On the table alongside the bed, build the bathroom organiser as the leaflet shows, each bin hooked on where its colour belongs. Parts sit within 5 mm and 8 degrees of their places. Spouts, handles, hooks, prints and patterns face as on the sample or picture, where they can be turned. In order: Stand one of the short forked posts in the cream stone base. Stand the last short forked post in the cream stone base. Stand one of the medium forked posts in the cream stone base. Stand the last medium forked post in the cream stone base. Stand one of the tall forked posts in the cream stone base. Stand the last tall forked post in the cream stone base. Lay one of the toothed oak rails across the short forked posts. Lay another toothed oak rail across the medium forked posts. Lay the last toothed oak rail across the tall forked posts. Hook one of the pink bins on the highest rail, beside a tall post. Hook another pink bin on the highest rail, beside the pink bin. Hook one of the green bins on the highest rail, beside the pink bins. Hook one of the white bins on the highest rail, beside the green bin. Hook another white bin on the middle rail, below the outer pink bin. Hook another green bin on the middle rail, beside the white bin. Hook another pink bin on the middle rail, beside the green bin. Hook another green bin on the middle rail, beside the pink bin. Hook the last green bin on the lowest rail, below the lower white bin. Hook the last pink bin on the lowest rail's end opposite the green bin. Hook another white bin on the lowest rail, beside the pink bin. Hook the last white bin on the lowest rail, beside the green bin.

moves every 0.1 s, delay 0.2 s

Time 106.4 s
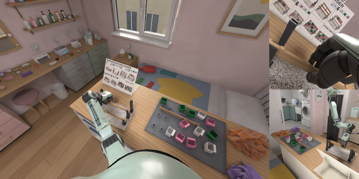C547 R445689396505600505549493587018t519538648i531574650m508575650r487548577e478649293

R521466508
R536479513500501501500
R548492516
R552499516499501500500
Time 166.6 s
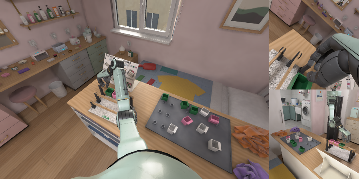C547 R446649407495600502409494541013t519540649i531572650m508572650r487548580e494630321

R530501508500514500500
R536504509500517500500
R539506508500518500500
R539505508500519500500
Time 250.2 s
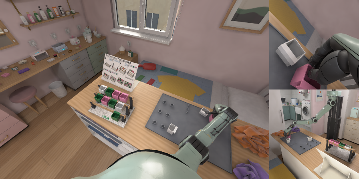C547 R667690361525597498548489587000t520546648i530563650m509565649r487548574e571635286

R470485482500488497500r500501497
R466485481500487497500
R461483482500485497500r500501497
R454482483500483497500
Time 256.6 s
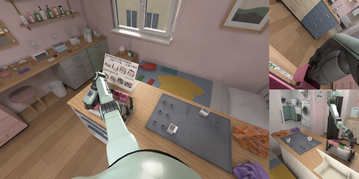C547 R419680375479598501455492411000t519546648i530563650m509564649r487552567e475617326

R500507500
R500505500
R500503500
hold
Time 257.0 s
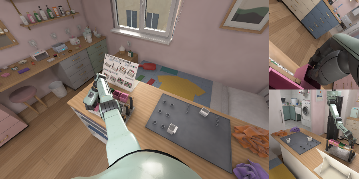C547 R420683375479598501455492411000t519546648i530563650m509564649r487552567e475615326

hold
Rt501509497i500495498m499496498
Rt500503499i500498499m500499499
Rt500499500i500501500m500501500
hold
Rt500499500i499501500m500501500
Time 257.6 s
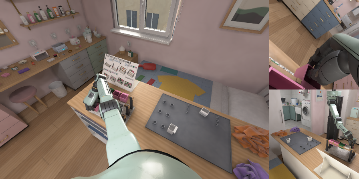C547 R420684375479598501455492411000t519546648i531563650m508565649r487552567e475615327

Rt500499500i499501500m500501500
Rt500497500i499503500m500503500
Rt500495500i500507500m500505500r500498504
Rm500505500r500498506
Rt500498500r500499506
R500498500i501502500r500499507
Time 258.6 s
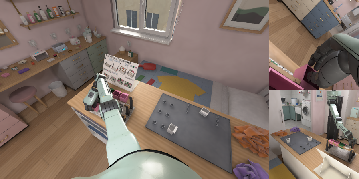C547 R420682375479598501455492411013t519540648i531572650m509572649r487549577e475616326

R512488501503512498500r500500501
R514487502503514498500
R516485502503516498500
R518484503504517498500
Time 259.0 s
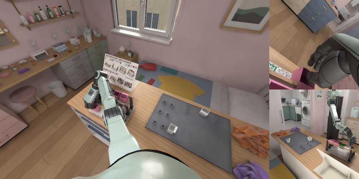C547 R423675376482598508444496417014t519540648i531572650m509573649r487548579e479625321

R519484504504517498500
R521484505504517498500
R522485505504518498500
R524486505503518499500
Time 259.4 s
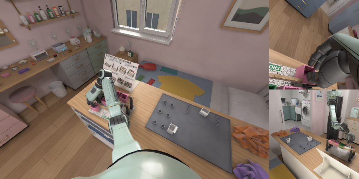C547 R431668378488598517425503434014t519540648i531572650m509573649r487548580e485635315

R526487506503517500500
R529488507503517500500
R532489507503518500500
R535491508503518501500
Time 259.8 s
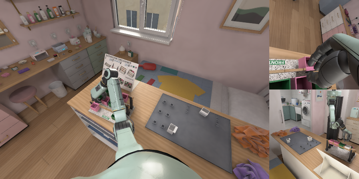C547 R442661381495597525410507457014t519540648i531572650m509573649r487548580e491641310

R537492509503517502500
R540493509503517503500
R543494508503518503500
R546495509502518503500
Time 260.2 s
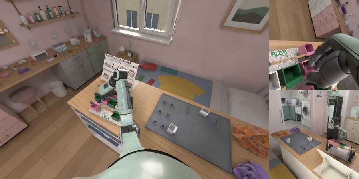C547 R458657385501595530402506483014t519540648i531572650m509573649r487548580e499645307

R548496509502517504500
R550497509502517505500
R552499507501517505500
R553499507500517504500
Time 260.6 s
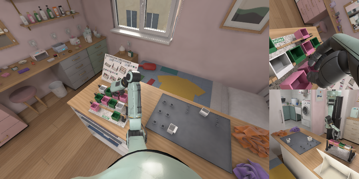C547 R478654389504594533401500511014t519540648i531572650m509573649r487548580e508649302

R553499507500517504500
R553500506500516504500
R553501505500516504500
R553501505499516504500
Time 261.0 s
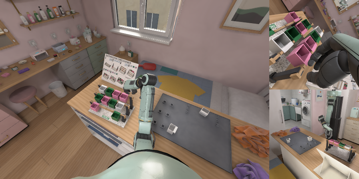C547 R501654392505595532407492536014t519540648i531572650m509573649r487548580e518651299

R553501504498515504500
R553501503499515504500
R553502502498515504500
R554503501497515504500
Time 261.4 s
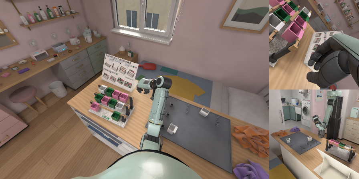C547 R525654394505596529419487557014t519540648i531572650m509573649r487548580e527651297

R554503501498515503500
R553503500498515502500
R553503498497515502500
R553503497496515502500
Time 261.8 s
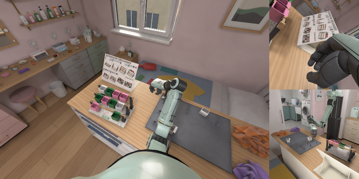C547 R549655394505597525435484574014t519540648i531572650m509573649r487548580e536649296

R553503497496515502500
R552504497496515501500
R553504496496515501500
R552505494496515501500
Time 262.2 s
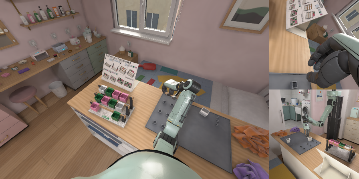C547 R572657393505598518454486588014t519540648i531572650m509573649r487548580e545646296

R552505493496515500500
R552506493496516499500
R552506493495516499500
R552507492495516499500
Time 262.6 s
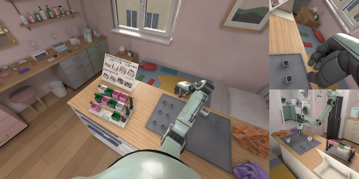C547 R596659390506599510476492597014t519540648i531572650m509573649r487548580e554641297

R551508492496517498500
R549510491497517497500
R548510491497517497500
R545512491497518497500
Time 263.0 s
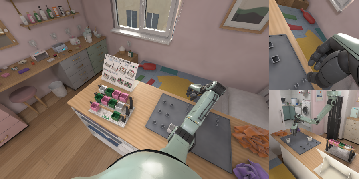C547 R619663386508600501501499600014t519540648i531572650m509573649r487548580e562634298

R541514492498518496500
R536515494499518495500
R532516495500518495500
R527518497501518495500
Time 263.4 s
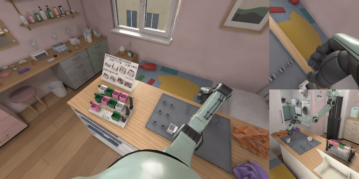C547 R640668382510599494528503596014t519540648i531572650m509573649r487548580e568629298

R523519499502517494500
R518520500503517494500
R515521501503517494500
R513520502503516494500
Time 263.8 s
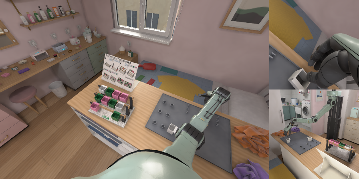C547 R653676380514599491553500585014t519540648i531572650m509573649r487548580e569628299

R511517503503514495500
R506511502502508497500
R501504502501503498500
hold
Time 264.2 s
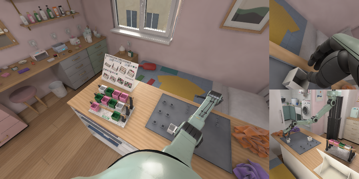C547 R660684380519598491572492569014t519540648i531572650m509573649r487548580e568627301

hold
hold
R499501500
R499505500
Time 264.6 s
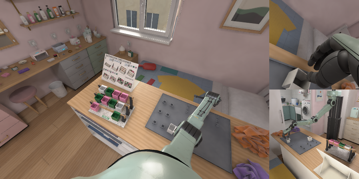C547 R660685380520598492573490567014t519540648i531572650m509573649r487548580e568627301

R500512501499499500500
R500517502
R500518501
R500515500t500502501i500496500m500497501
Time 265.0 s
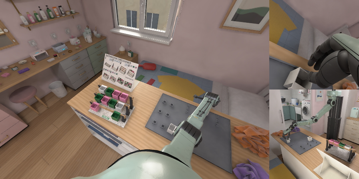C547 R660688380520597491573491568014t519540648i531572650m509573649r487548580e568627302

R500511500t500504501i500494500m500496501
R499508500t500505500i500494500m500495500
Rt500506500i500494500m500494500
R500501500t500506500i500494500m500494500
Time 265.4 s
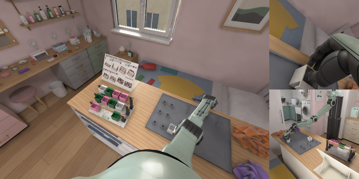C547 R660695380521597491573491568010t519541649i531569650m509570650r487548580e569625303

Rt500505500m500495500
Rt501504499i499497499m499498499
Rt501509496i498496498m499496497r500500497
Rt502514494i498494497m499494496r500500496
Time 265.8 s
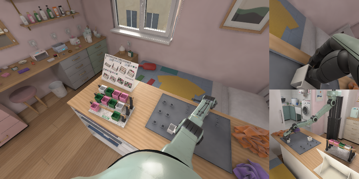C547 R660695381521597491573491568000t519545650i531564651m509565651r487548580e569624303

Rt502515494i498493497
R500499500i499492497m499493497r500500496
R500495500e500497500
R500488500r500500497e500490500
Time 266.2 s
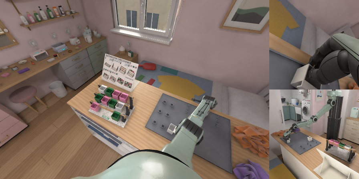C547 R660696380521597491573491568000t519547648i530564650m508564650r487548576e569624303

R500481500r500501497e499483500
R499475500e499481500
R499475500r500501497e499481500
R500479500e500480500
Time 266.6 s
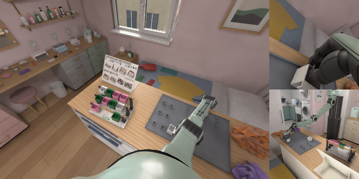C547 R660695380521597491573491568000t519547648i531563650m508564650r487549572e569625302

R500481500r500501497e500480500
R500479500e500480500
R500479500e500480500
R500482500t501514495r500502499e500479501
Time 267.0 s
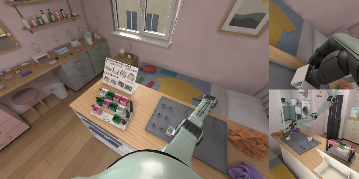C547 R660694380521597491573491568000t519547648i531563650m508564650r487550569e569625302

R500488500e501478502
Re501487501
hold
hold
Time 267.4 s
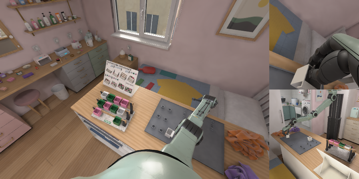C547 R660695381521597491573491568000t519546648i531563650m508564650r487552567e569625303

hold
hold
R494495497501494500500
R489492494502487499500
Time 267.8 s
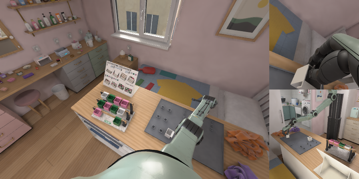C547 R660696380521597491573491568000t519546648i531563650m508564650r487552567e569624303

R486490493503484499500
R484488493503482499500
R481489493503481500500
R477490495503481500500
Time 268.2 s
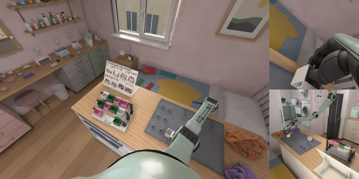C547 R656693379523597497561488578000t519546648i531563650m508564650r487552567e565634296

R473490497502481500500
R468491498501481500500
R463492499501481499500
R459492500501481499500
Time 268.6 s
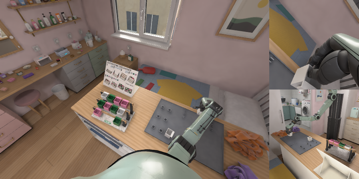C547 R646688377523597507536484592000t519546648i531563650m508564650r487552567e561642288

R454493501501482499500
R450493501501482499500
R447494501500481500500
R446494502499481500500
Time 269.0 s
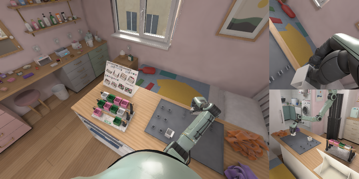C547 R629684377523596515509482598000t519546648i531563650m508564650r487552567e553649283

R445495502499482499500
R445495500499483499500
R444495500499483499500
R444496499499484499500
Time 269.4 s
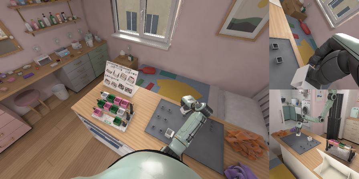C547 R605682378520596521482483597000t519546648i531563650m508564650r487552567e545654279

R445496498498484500500
R445496498498484500500
R445496498499484499500
R445497496499484500500
